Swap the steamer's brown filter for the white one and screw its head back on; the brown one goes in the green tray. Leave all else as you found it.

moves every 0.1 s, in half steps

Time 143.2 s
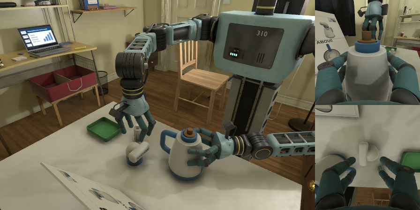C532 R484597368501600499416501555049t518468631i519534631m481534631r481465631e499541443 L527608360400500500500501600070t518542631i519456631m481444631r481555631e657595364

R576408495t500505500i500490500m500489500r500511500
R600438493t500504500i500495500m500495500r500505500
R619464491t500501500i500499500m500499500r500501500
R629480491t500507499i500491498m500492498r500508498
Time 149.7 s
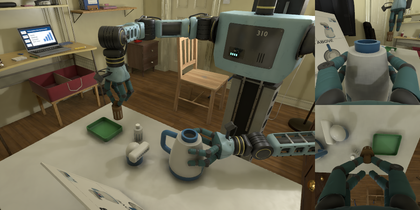C532 R464589402501600500416500555013t518485631i519514631m481511630r481487630e487539475 L527608360400500500500501600070t518542631i519456631m481444631r481555631e658595364

R411572557t500502499i500496499m500501500r500499500 Li499542490m499539498r499465499
R424568549i500497499 Li499542490m499539498r499465499
R441558540 Li499542490m499539498r499465499
R464538525t500503499i500495498m500499499r500501499 Li499542490m499539498r499465499
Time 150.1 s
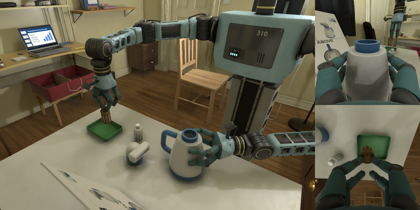C532 R450600410501600501416500555014t518485631i519515631m481512630r481487630e487543477 L527608360400500500500501600070t518542631i519456631m481444631r481555631e658595364

Rt500505498i500492497m500496498r500504498 Li499542490m499539498r499465499
R495506505t500506498i500490496m500494498r500506498 Li499542490m499539498r499465499
Rt500507498i500489496m500494498r500506498 Li499542490m499539498r499465499
Rt500508498i500488496m500494498r500506498 Li499542490m499539498r499465499
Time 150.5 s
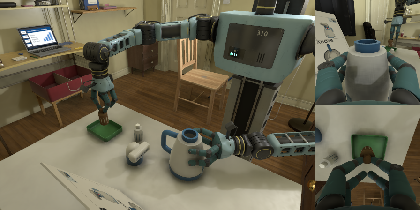C532 R448603412500600500416500555012t518485631i519514631m481507628r481491629e487544477 L527608360400500500500501600070t518542631i519456631m481444631r481555631e658595364

Rt500507498i500489496m500497499r500503499 Li499542490m499539498r499465499
R500510500t500505498i500492497m500501500r500499500 Li499542490m499539498r499465499
R500528500t500504499i500493498m500502501r500497501 Li499542490m499539498r499465499
R500544500t500503499i500495498m500504501r500496501 Li499542490m499539498r499465499
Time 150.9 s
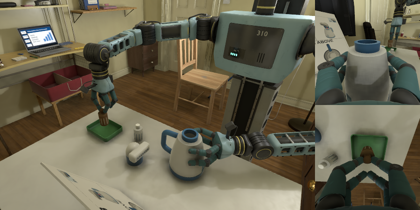C532 R448605412500600501416500555012t518485631i519514631m481507628r481491629e487545477 L527608361400500500500501600070t518542631i519456631m481444631r481556631e658595364

R500548500t500502500i500496499m500504502r500496502 Li499542490m499539498r499464499
R502544502i500497499m500504502 Li499542490m499539498r499464499
R502534502m500503501r500497501 Li499542490m499539498r499464499
R502522502t500501499i500498499m500501500r500499500 Li499542490m499539498r499464499
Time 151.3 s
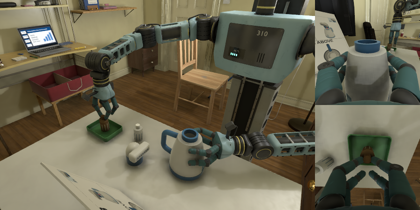C532 R448612412500600501416500555013t518485632i519515631m481511630r481488630e488547476 L527608361400500500500501600070t518542631i519456631m481444631r481556631e658595364

R502514500t500500499i500499500m500498499r500501499 Li499542490m499539498r499464499
Rt500498500i500502500m500500499r500500499 Li499542490m498539498r499464499
Rt500496500i500504500m500503500r500497500 Li499542490m498539498r499464499
Rt500491500i500509500m500510501r500492501 Li499542490m498539498r499464499
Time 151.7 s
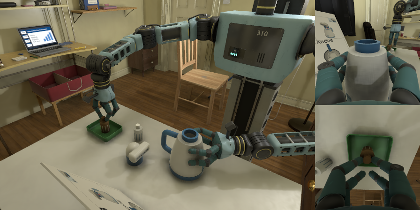C532 R448614412500600500416500555017t518483631i519516631m481511629r481487629e488548476 L527608361400500500500501600070t518542631i519456631m481444631r481556631e658595364

R500500502t500493500m500511501r500491501 Li499542490m498539498r499464499
Rm500509501r500492501 Li499542490m498539498r499464499
Rt500499500i500502500m500506501 Li499542490m498539498r499464499
R502494500 Li499542490m498539498r499464499
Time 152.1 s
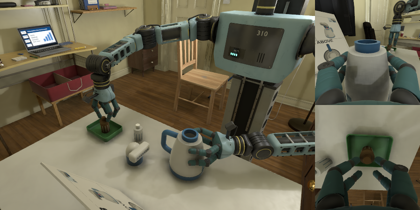C532 R448614412500600500416500555031t518476631i519524631m481521631r481479631e488548476 L527608361400500500500501600070t518542631i519456631m481444631r481556631e658595364

R502470500 Li499542490m498539498r499464499
R509444497m500501500 Li499542490m498539498r499464499
R540440488 Li499542490m498539498r499464499
R576452477 Li499542490m498539498r499464499
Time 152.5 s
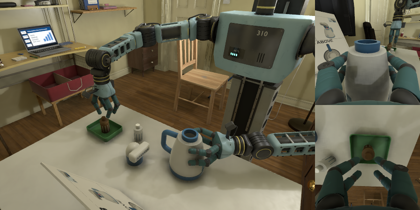C532 R449607411500600500416500555031t518476631i519524631m481523631r481478631e488546477 L527608361400500500500501600070t518542631i519456631m481444631r481556631e658595364

R606474465 Li499542490m498539498r499464499
R621492461 Li499542490m498539498r499464499
R628502458r500499501 Li499542490m498539498r499464499
R627508460498498498500 Li499542490m498539498r499464499
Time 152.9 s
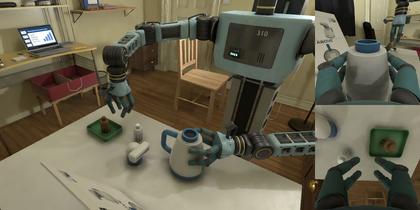C532 R467605405499600500416499555031t518476631i519524631m481523631r481477631e487545479 L527608361400500500500501600070t518542631i519456631m481444631r481556631e658595364

R614508465r500499500 Li499542490m498539498r499464499
R593508471 Li499542490m498539498r499464499
R561504481 Li499542490m498539498r499464499
Li499542490m498539498r499464499
